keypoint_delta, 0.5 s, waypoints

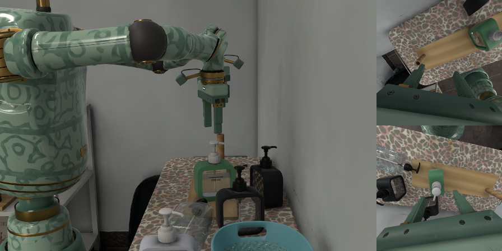R 59 288 1258, -1 100 3, -32 -3 95, 66. L 76 268 1461, 0 100 0, -65 0 -76, 70. Base. Camera 1260, -1 22 98, 100 3 0

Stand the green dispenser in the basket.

R502550492499500499504501500 L500500500 B500500500
